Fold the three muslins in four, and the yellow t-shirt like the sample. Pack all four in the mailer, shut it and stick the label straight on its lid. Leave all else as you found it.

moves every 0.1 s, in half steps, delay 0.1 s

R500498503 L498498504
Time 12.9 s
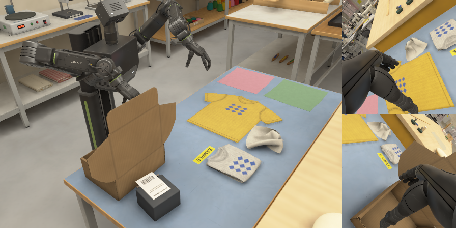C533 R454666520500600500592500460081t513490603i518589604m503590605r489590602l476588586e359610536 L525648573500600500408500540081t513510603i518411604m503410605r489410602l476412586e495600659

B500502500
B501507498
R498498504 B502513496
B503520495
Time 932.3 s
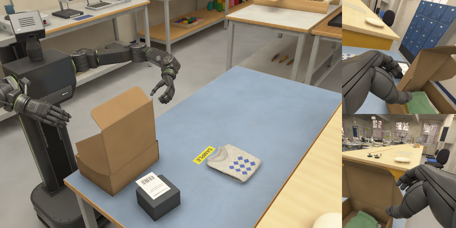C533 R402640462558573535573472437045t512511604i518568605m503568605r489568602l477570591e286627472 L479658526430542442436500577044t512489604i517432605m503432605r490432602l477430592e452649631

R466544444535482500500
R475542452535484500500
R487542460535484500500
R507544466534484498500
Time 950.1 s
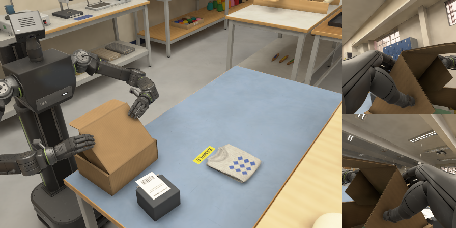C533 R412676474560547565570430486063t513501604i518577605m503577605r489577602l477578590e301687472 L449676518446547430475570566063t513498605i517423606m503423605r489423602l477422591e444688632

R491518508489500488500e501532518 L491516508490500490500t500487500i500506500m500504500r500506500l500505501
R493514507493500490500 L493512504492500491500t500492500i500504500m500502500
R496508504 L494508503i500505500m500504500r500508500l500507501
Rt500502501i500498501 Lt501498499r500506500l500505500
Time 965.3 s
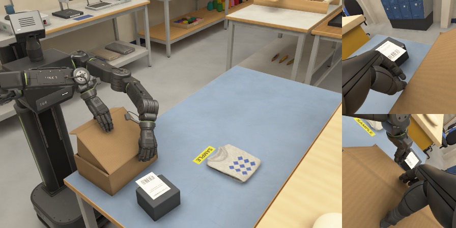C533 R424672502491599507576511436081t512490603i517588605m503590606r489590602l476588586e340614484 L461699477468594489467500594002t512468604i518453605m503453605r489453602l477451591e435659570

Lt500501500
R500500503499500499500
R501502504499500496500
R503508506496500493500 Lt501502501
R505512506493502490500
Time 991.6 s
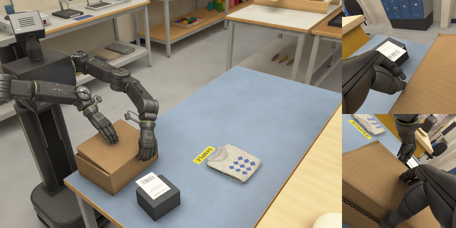C533 R427691502510599492576488437081t514490603i518589604m503591605r490590602l476588586e345618484 L461699477468594489467500594003t512468605i518453606m503452605r489453602l477451591e434658570

Ri500501500 Lt503511501
R497506503504500504500t499505501
R499506501t499505501
Lt503509501
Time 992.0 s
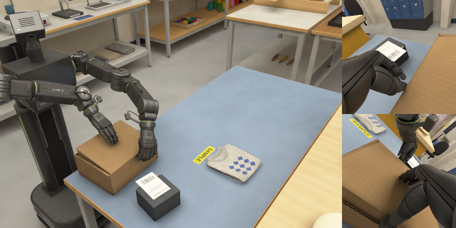C533 R427691502509599493576489436081t513489602i518588605m503589606r490590602l476588586e345618484 L461699477468594489467500594005t513470605i518453606m503452605r489453602l477451591e434658570

Lt503509502
hold
Lt503509502
Rm501493501 Lt503508502
hold
hold
Lt503507501
hold
Lt502506501
hold
hold
Lt502506501
hold
Lt502505501
hold
hold
hold
Lt503505501
hold
Lt502504501
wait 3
Rt498505501
Rm500492502 Lt502504501
hold
Rt499505501 Lt502503501
hold
Rm501492501
R499506501504500504500
hold
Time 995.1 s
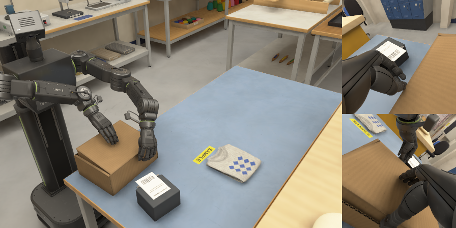C533 R427691503508599494576490436081t512489602i518589604m503590605r490590602l476588586e345619484 L461699477468594489467500594004t513469605i518453606m503452605r489453602l477451591e434659570

R499506501505500506500
R497506500507500507500
R497506500507500507500
R499506501507500507500 Lt502502501
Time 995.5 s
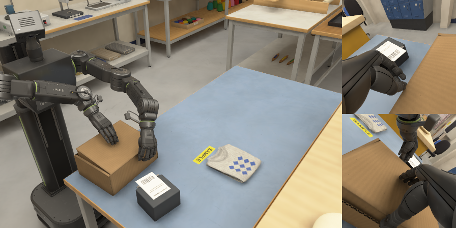C533 R426691503507600495577491436081t512490602i518589604m503590605r490590602l476588586e345619484 L461699477468594489467500594004t513469605i518453606m503452605r489453602l477451591e434659570

R499508501507500507500t500504501
R499508501508500509500m501491502
R499508501508500509500
R499508501508500509500
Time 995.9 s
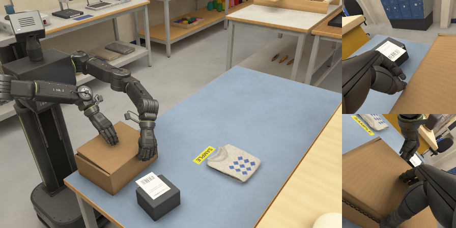C533 R426692503504600497577495436081t512489602i518589604m503590605r490590602l476588586e346619484 L461699477468594489467500594004t513469605i518453606m503452605r489453602l477451591e434659570

R499506501507500507500
R497506503507500507500m501490503
R496504501507500507500m500493502 Lt502501500
R496504501505500506500t500500501m500496501
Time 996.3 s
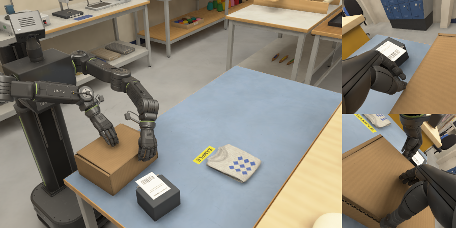C533 R427692503500600500577500436081t512492603i518589604m504586606r490590602l476588586e346620484 L461699477468594489467500594004t513469605i518453606m503452605r489453602l477451591e435659570

R496502501504500504500t500497500m500498500 Lt501501500
R497502503504500504500m499499500 Lt500501500
R497502503m499501500
Rm499501500
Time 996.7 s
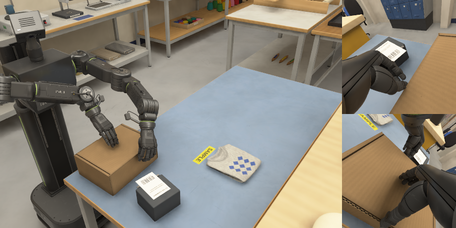C533 R426693503498600503577504436081t512490603i518589604m504584607r490590602l476588586e346620484 L461699477468594489467500594003t514469605i518453606m503452605r489453602l477451591e435659571

Rm499502499 Lt499501500
Rm499503499
Rm499503499
R499500501t500502501i499498501m500499500r500497500l500498501 L497498503t499504500i500498500m500498500r500498500l500497500
R497488500t500507501i499492501m500493500r500492500l500494503 L501490501t499508500i500495500m500495501r500495500l500494500
R497472500t500512501i500488501m500488500r500488500l500492504 L503478500m500496501
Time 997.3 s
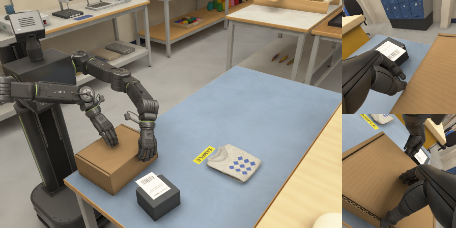C533 R426693503497600503577505436081t512491604i518587605m503586605r490588602l476586587e346620484 L461699477468594489467500594005t513469604i518452605m503451605r489452602l477450591e435659570

R494452497t500511501i500488500m500489500r500488500 L506458503t499507500m500497500
R492442494i500490500m500489500r500488500l501494503 L505442506t500501500
R490448493499494493500t500504499i500489500m500488500r500488500l501492502e470480495 L505440511500502497500t500498500
R489462488498486486500t500503499i500489500m500488500r500488500l500489501e461488485 L502446514502502496500
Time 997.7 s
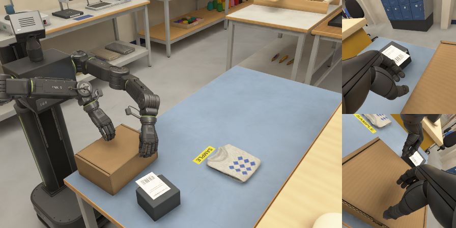C533 R425685502497600504577505436055t513504606i517572606m503571606r490572602l477578591e343618484 L463691477468594489467500594016t512476604i518448606m503448605r489448602l477445591e433655569

R489474485498478477500t500507499i500489500m500495500r500489500l500488500e451500474 L495456521502504496500
R489482480499476473500t500509500i500495500m500494500r500495500 L489462527502504496500
R490486474498474472500t500509500i500496500r500496500l500498500 L482466533502504493500
R488488470498472472500t500507500m500499500l500497500 L479466539502504493500
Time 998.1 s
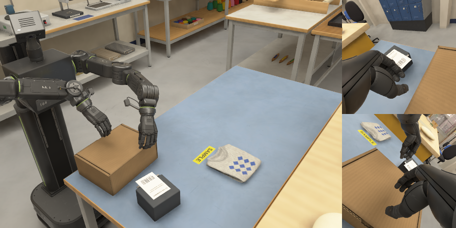C533 R424680499511599503584493447037t512511605i517561606m503561606r490561602l477564592e335616480 L463684480470595490469500595014t512474604i518448606m503447605r489448602l477445591e436651573

R488490464498472472500t500504499i500496499m500498499 L473466544502504493500e536478559
R489490461500472470500i500499500m500499500l499500500 L470466547502506496500e531480556
R490492460500472470500t500501500m500499500l500499500 L469468551502506496500e528482559
R490492457500472470500t501507499i500498499m500499499l500499500 L467470553502506496500
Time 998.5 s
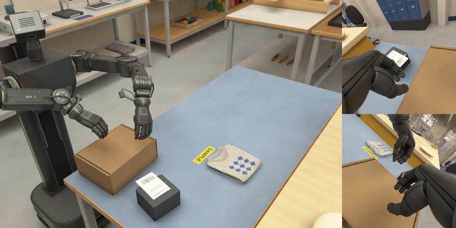C533 R423678492528596505590476462029t512517604i517558605m503559605r490559602l477563592e323622473 L458678488475596492472501596014t512474604i518448606m503447605r489448602l477445591e444648584

R490494457500474470500t500501500i500501500m500500499 L467476553503504494500
R491496459500474470500t500502500i500499500 L466478551503504494500
R491498462500474470500i500502501m500501501 L467484547502504496500
R493498463497472470500i500501500 L469490543502506496500
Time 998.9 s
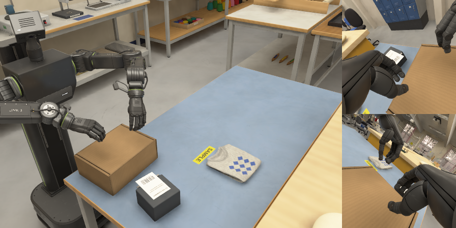C533 R422677484543589511589460478026t513519604i517558605m503559604r490559602l477561592e312630468 L453674497478597493474501597014t512474604i518448606m503447605r489448602l477445591e448645594

R494500464497472470500 L470494541502506496500
R495502469500472470500 L472496540503506494500
R495504469500474470500 L472498540503504494500
R495506469500474470500 L470498539503504494500e506492533
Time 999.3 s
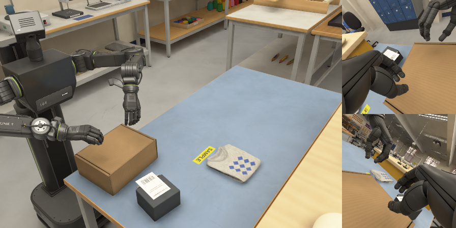C533 R422677478557580518582444494026t513520604i517559605m503559605r490559602l477561592e306636466 L447673504482598495477501597014t512474604i518448606m503447605r489448602l477445591e450644602

R497508470500474470500 L470500539503504494500e505490531
R497508470500472470500 L468498539502506496500
R497510470498472472500 L469500540502506496500
R500512470497472470500 L469498540503504494500
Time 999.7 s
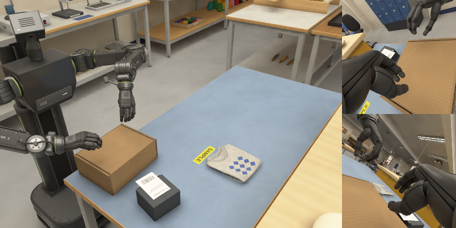C533 R421678472566569528570429507026t513520604i517559605m503559605r490559602l477561592e306641465 L442673511485599496480501598014t512474604i518448606m503447605r489448602l477445591e451643608

R501514472500472470500 L468498539503504494500
R500514470500474470500 L468498539503504494500
R499514473499476473500 L469498534502504496500
R499514476498478474500 L472500532502504496500
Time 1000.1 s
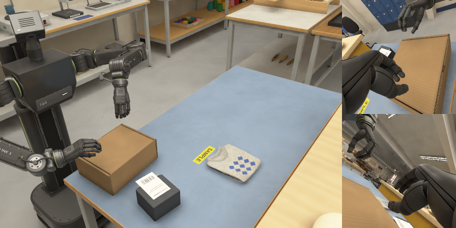C533 R422680467572557540554418519026t513520604i517559605m503559605r490559602l477561592e312647464 L437673517489599498482500598014t512474604i518448606m503447605r489448602l477445591e452642614

R501512483499480479500 L476500528502504496500
R500510489499484484500 L481500523
R500506494499490490500 L487498515
hold
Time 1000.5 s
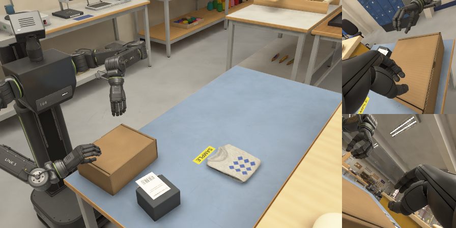C533 R422682464573548548541412525026t513520604i517559605m503559605r490559602l477561592e320654465 L433673522491600498484500599014t512474604i518448606m503447605r489448602l477445591e452642617

hold
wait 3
L500500500
R499496501
L500500500
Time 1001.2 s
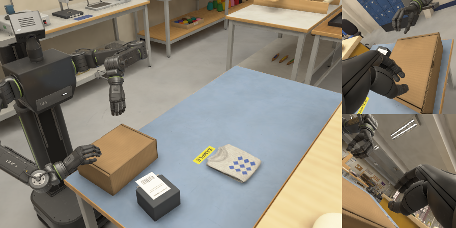C533 R422682464573547549540412526026t513520604i517559605m503559605r490559602l477561592e322655465 L433673522491600499484500599014t512474604i518448606m503447605r489448602l477445591e452642618

hold
hold
hold
B506500500
B516500501
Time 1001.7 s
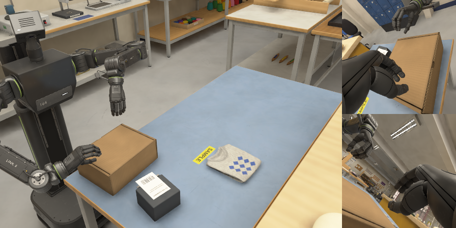C533 R422682464573547549540412526026t513520604i517559605m503559605r490559602l477561592e321655465 L433673522491600499484500599014t512474604i518448606m503447605r489448602l477445591e452642618

R503502500 B528500501
B538500501
B544500502
B546501502
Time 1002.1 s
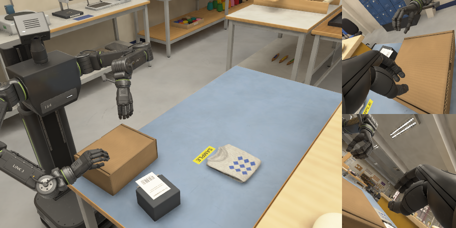C533 R433682455573547549540412526026t513520604i517559605m503559605r490559602l477561592e331655458 L443673513491600499484500599014t512474604i518448606m503447605r489448602l477445591e460642610

B545501502
B539500502
B530500501
L496496504 B520500500
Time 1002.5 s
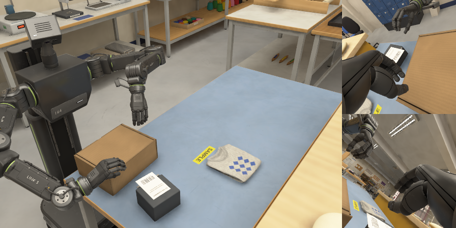C533 R448683444573547550540412526026t513520604i517559605m503559605r490559602l477561592e345655446 L458673502491600499483500599014t512474604i518448606m503447605r489448602l477445591e475642599

hold
hold
hold
hold
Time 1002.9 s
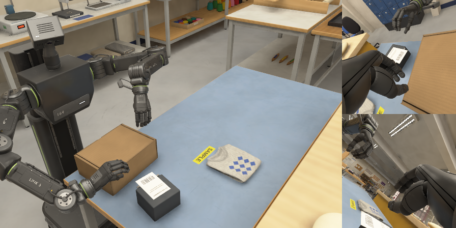C533 R450682442573547549539412526026t513520604i517559605m503559605r490559602l477561592e349654442 L460673500491600499483500599014t512474604i518448606m503447605r489448602l477445591e478642596

hold
hold
hold
hold
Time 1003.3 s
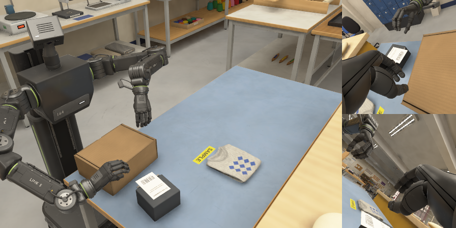C533 R450682441573547550539412526026t513520604i517559605m503559605r490559602l477561592e349655442 L460673500491600499483500599014t512474604i518448606m503447605r489448602l477445591e478642596

R497506503
R500516503
R500528503
R501536504
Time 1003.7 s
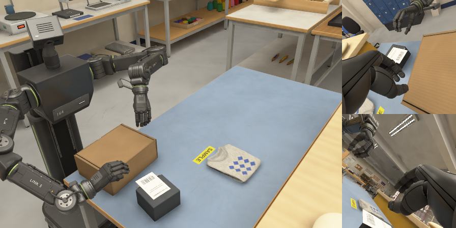C533 R450684442573547549539412526026t513520604i517559605m503559605r490559602l477561592e350655442 L460673500491600499483500599014t512474604i518448606m503447605r489448602l477445591e478642596

R500544506
R501548507499502499500
R504550507
R508550509
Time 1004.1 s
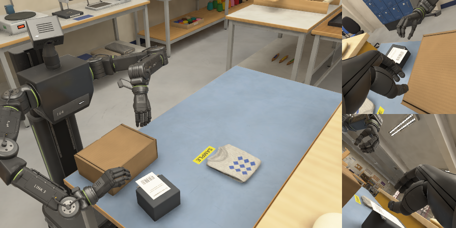C533 R450692442573547549539412526026t513520604i517559605m503559605r490559602l477561592e351660443 L460673500491600499483500599014t512474604i518448606m503447605r489448602l477445591e478642596

R511546512
R512540513
R511530512
R511522512
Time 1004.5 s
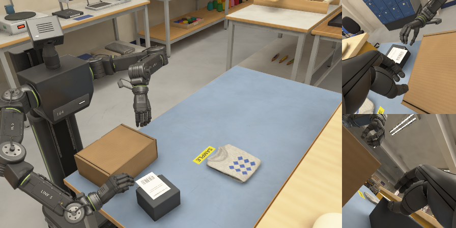C533 R453701444574547549539412526026t513520604i517559605m503559605r490559602l477561592e355666445 L460673500491600499483500599014t512474604i518448606m503447605r489448602l477445591e478642596

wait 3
R499498501
hold
hold
R501500504
R507500507
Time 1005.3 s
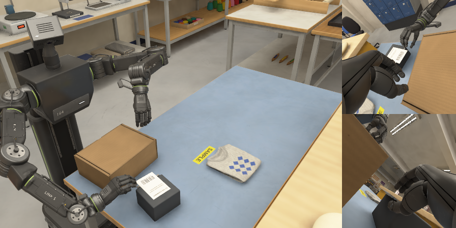C533 R454703445574547549539412526026t513520604i517559605m503559605r490559602l477561592e357668446 L460673500491600499483500599014t512474604i518448606m503447605r489448602l477445591e478642596

R510500507
R511498509
R511498509
R510498510
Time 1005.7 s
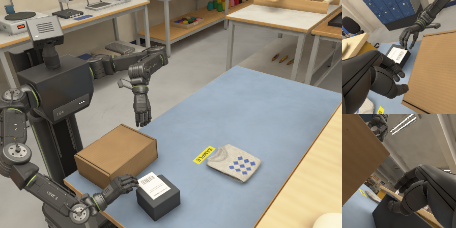C533 R456703445574547549539412526026t513520604i517559605m503559605r490559602l477561592e359669446 L460673500491600499483500599014t512474604i518448606m503447605r489448602l477445591e478642596

R510500510
R510500510
R511500509
R510498507
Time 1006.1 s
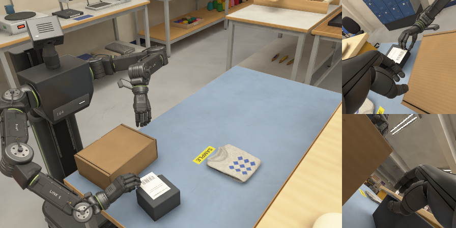C533 R458703447574547549539412526026t513520604i517559605m503559605r490559602l477561592e360669447 L460673500491600499483500599014t512474604i518448606m503447605r489448602l477445591e478642596

R510498507
R510500510
R510500510
R510500510
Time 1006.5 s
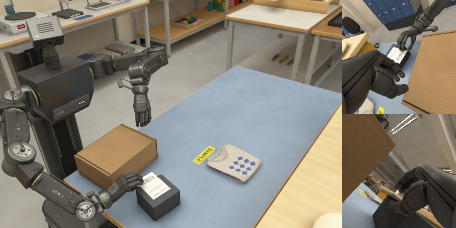C533 R460703448574547549539412526026t513520604i517559605m503559605r490559602l477561592e362669448 L460673500491600499483500599014t512474604i518448606m503447605r489448602l477445591e478642596

R508498506
R504498504
hold
hold
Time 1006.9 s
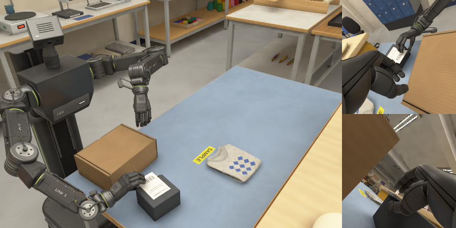C533 R462704449574547549539412526026t513520604i517559605m503559605r490559602l477561592e363670448 L460673500491600499483500599014t512474604i518448606m503447605r489448602l477445591e478642596

Rt500503500i500496500m500496500r500496500l500496500
Rt500504500i500495500m500495500r500495500l500495500
Rt500504500i500495500m500494500r500495500l500495500
Rt500504500i500495500m500494500r500495500l500495500
Ri500495500m500494500r500495500l500495500
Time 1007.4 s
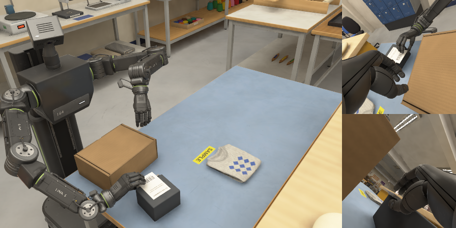C533 R462704449574547549539412526018t513524604i517554605m503554606r490555602l477557592e363670448 L460673500491600499483500599014t512474604i518448606m503447605r489448602l477445591e478642596

Rt500503500i500495500m500494500r500495500l500495500
Rt500503500i500495500m500494500r500495500l500495500
Rt500504500i500495500m500494500r500495500l500495500
Rt500504500i500495500m500497499r500495500l500495500
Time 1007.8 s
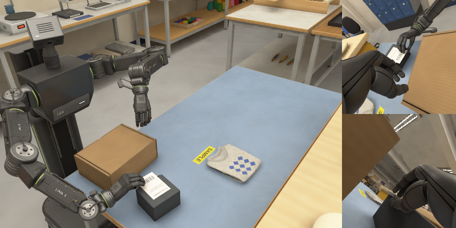C533 R462704449574547549539412526008t513527604i517548605m503547606r490548602l477550592e363670448 L460673500491600499483500599014t512474604i518448606m503447605r489448602l477445591e478642596

Rt500504500i500495500m500500499r500495500l500495500
R500500503501500501500t499504500m500500499
Rt499504500i500499499r500499500
Rt500503499i500496498m500498499r500498499l500495500
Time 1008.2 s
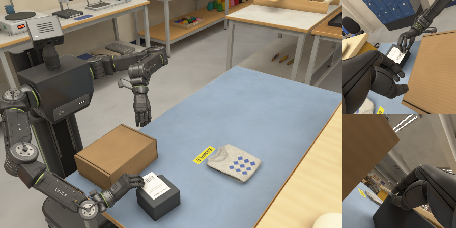C533 R462703449574547549539412526002t513531605i518545606m503546605r490544603l477544592e363670448 L460673500491600499483500599014t512474604i518448606m503447605r489448602l477445591e478642596

Rt501507497i500494498m500497499
Rt502510496i499493498m500496499r500497499
Rm500497499
Rt501509497
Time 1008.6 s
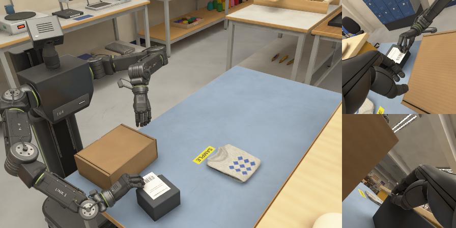C533 R462703449573547549539412526000t513532604i518543606m503544605r489543603l477540592e363670449 L460673500491600499483500599014t512474604i518448606m503447605r489448602l477445591e478642596

R499502501500500500500r501497499
hold
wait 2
R499500501
R499498501e507494502
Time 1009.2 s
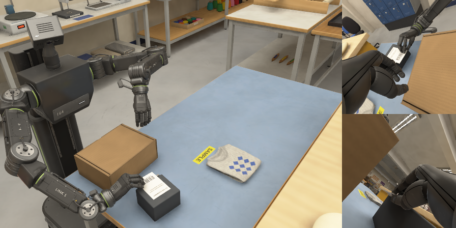C533 R462703449574547549539412526000t513533604i517543606m503544605r490543603l477539592e363670449 L460673500491600499483500599014t512474604i518448606m503447605r489448602l477445591e478642596

R499496501
R499492501
R499490501
R500488500
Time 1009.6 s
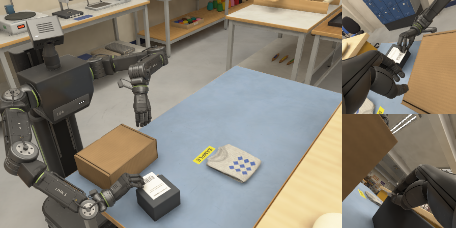C533 R462703449573547549539412526000t513533604i517543606m503544605r490543603l477539592e364669448 L460673500491600499483500599014t512474604i518448606m503447605r489448602l477445591e478642596

R500488500
R500488500i500493497m500498499
R497488500
R497488500
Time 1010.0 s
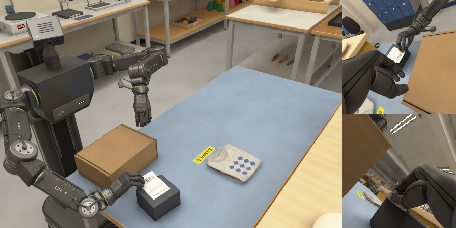C533 R462701449573547549539412526000t513534604i518543606m503543605r490542602l477539592e363668448 L460673500491600499483500599014t512474604i518448606m503447605r489448602l477445591e478642596

hold
R497492500
hold
hold
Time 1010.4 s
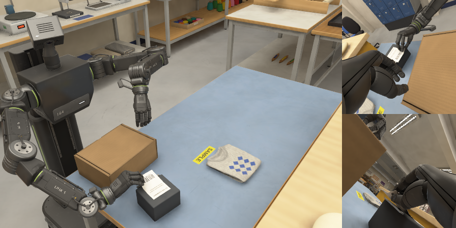C533 R462700449573547549539412526000t513534604i518543606m503543604r490541602l477539592e363667448 L460673500491600499483500599014t512474604i518448606m503447605r489448602l477445591e478642596

hold
R499496501
R499492501
R500488500
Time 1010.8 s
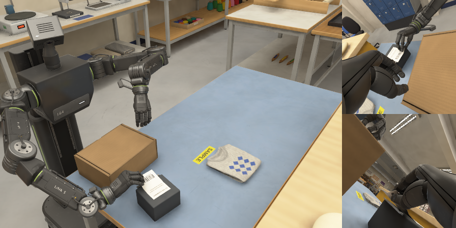C533 R462699449573547549539412526000t513534604i518543606m503543604r490541602l477539592e363667448 L460673500491600499483500599014t512474604i518448606m503447605r489448602l477445591e478642596

R500486500
R500484500
R500482500
R500482500
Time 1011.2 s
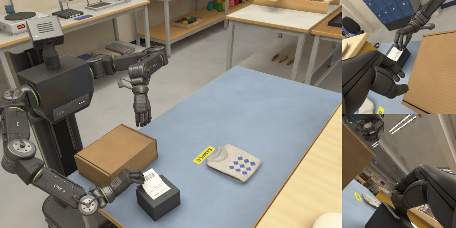C533 R463697449573547549539412526000t513534604i518543606m503543604r490541602l477539592e363665447 L460673500491600499483500599014t512474604i518448606m503447605r489448602l477445591e478642596

R500482500
R501482499
R501480499
R501480499
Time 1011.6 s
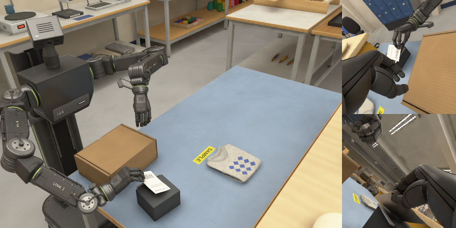C533 R463694448573547549539412526000t513534604i518543606m503543604r490541602l477539592e363664447 L460673500491600499483500599014t512474604i518448606m503447605r489448602l477445591e478642596

R501482499
R503482497
R503482497
R501482499
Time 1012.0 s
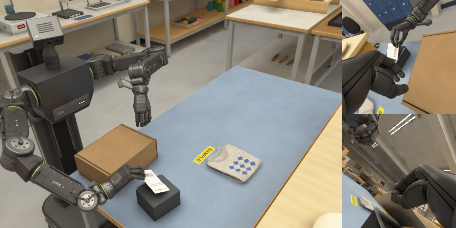C533 R464691447573547549539412526000t513534604i518543606m503543604r490541602l477539592e363662447 L460673500491600499483500599014t512474604i518448606m503447605r489448602l477445591e478642596

R501482499
R501480499
R501480499
R500482500
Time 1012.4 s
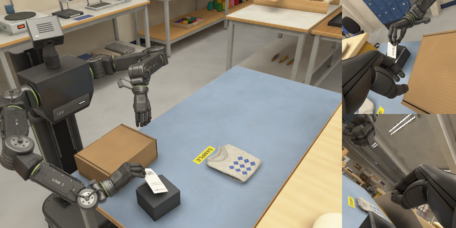C533 R464688447573547549539412526000t513534604i518543606m503543604r490541602l477539592e363661447 L460673500491600499483500599014t512474604i518448606m503447605r489448602l477445591e478642596

R499482501
R499480501
R499480501
R498480504
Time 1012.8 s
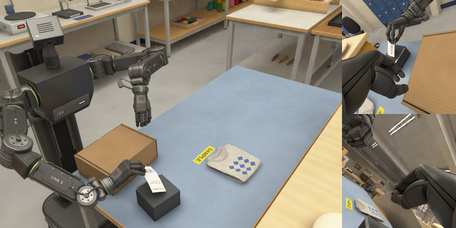C533 R465685447573547549539412526000t513534604i518543606m503543604r490541602l477539592e363659447 L460673500491600499483500599014t512474604i518448606m503447605r489448602l477445591e478642596

R498482504
R497482503
R497484503
R497486503
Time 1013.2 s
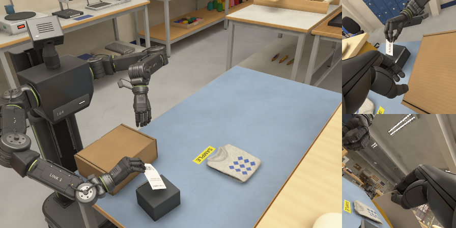C533 R465682447573547549539412526000t513534604i518543606m503543604r490541602l477539592e362657446 L460673500491600499483500599014t512474604i518448606m503447605r489448602l477445591e478642596

R497488503
hold
R497496503
hold
